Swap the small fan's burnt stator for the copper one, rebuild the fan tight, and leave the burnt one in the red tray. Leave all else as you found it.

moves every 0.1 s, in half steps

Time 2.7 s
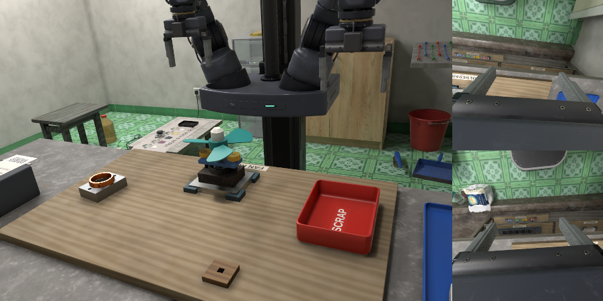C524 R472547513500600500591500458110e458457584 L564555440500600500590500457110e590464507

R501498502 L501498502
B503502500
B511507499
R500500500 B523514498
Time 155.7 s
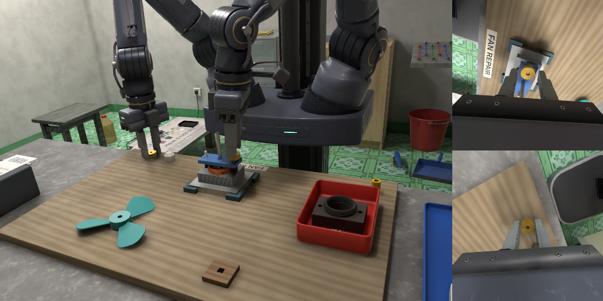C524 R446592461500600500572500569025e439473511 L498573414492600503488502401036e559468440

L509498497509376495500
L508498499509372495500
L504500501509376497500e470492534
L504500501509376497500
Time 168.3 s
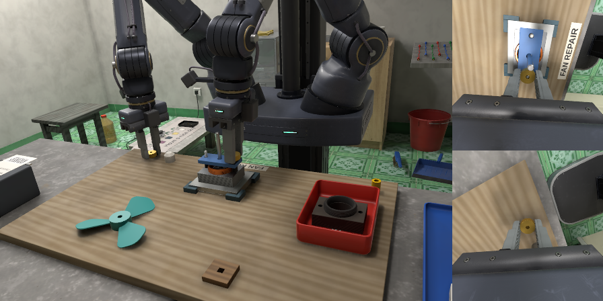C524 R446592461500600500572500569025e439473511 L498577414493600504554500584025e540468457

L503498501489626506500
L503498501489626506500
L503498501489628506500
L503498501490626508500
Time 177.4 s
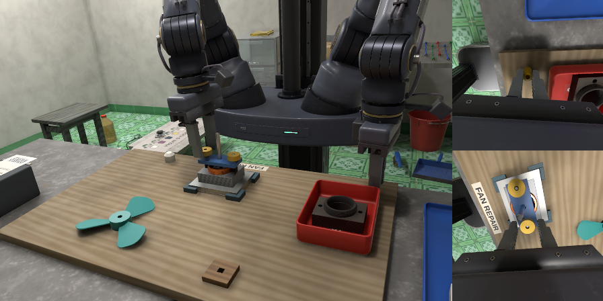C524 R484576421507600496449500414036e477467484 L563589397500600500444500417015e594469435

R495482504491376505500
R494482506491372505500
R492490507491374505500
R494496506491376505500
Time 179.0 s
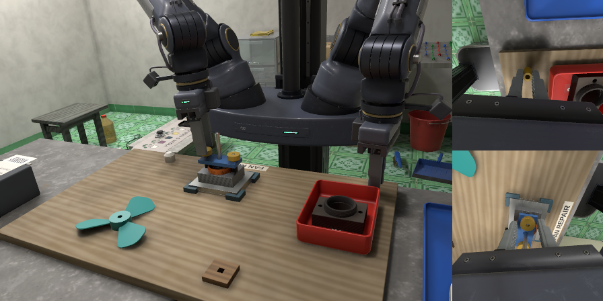C524 R484575421507600496511503599036e448479485 L563589397500600500444500417015e594469435

R501510502491374505500
R499506503491382505477
R499502503494424502500
R501502504498476501500
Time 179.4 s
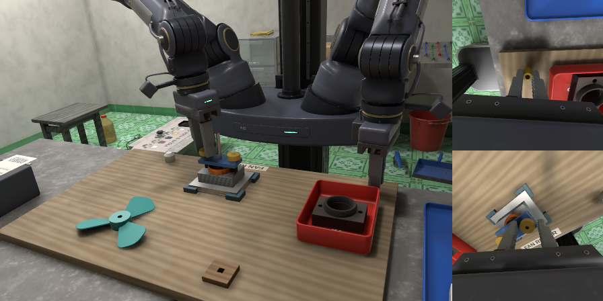C524 R484576421507600496448507585036e442485484 L563589397500600500444500417015e594469434

R501500502504544499500
R501500502507594495500
R499500503509622495500
R499500503509626495500
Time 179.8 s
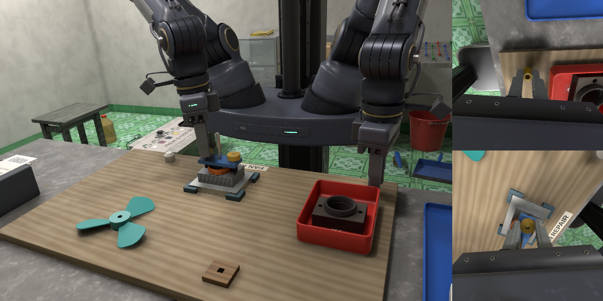C524 R484576421507600496510503599025e445482484 L563589397500600500444500417015e594469434

R501498502509626497500
R501498502509624497500e530480500
R501498502509626495500
R501498502509628495500
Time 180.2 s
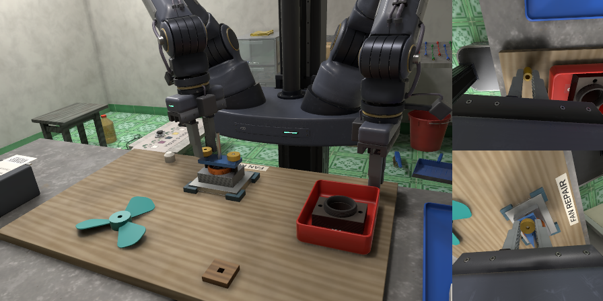C524 R484576421506600495583497555025e452477485 L563589397500600500444500417015e594469435

R501498502511628494500
R501498502510624492500
R501498502509628490500
R501498502507628491500
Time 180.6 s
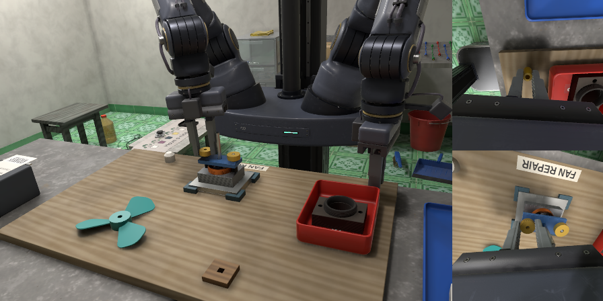C524 R484576421505600496595494470025e460472484 L563589397500600500444500417015e594469435

R501498502507624491500
R501498502507626491500
R501498502507628491500e529490498
R501498502508628493500
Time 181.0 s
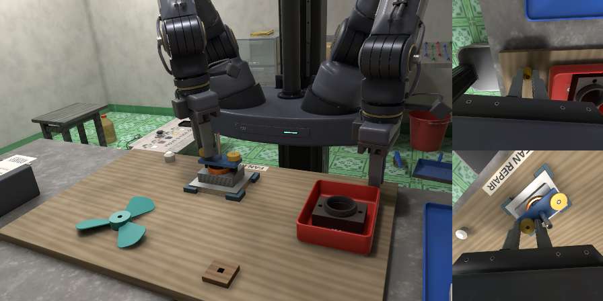C524 R484576421507600497536495407025e468469484 L563589397500600500444500417015e594469435

R501498502507624495500
R501498502507624495500
R499498503507624495500
R499498503507616495511
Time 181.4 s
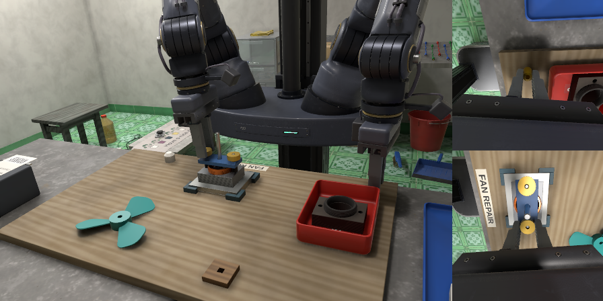C524 R484576421507600496451500413025e476467484 L563589397500600500444500417015e594469435

R499498503505578496500
R499498503504532499500
hold
hold
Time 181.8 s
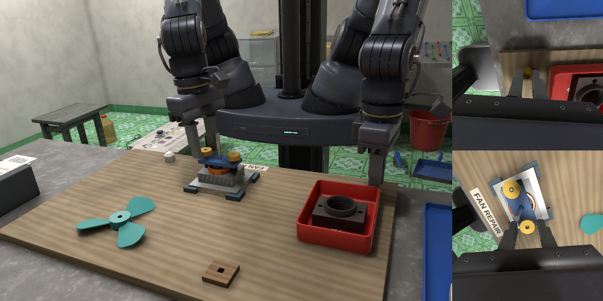C524 R484576421507600496432502427036e480467483 L563589397500600500444500417015e594469435

hold
hold
hold
R501492502496450501500
R499486503492402503500
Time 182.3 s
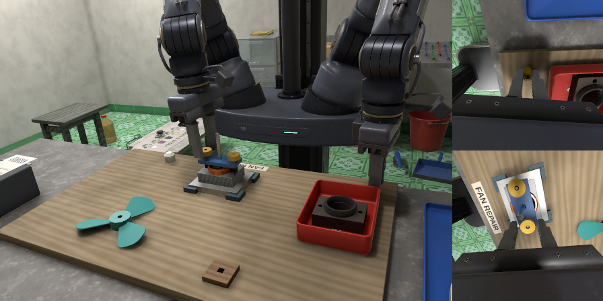C524 R484576421507600496450500413036e479467484 L563589397500600500444500417015e594469435

R495482504491376505500e447504513
R493484505491376505500
R493490505491374505500
R494494506491376505500
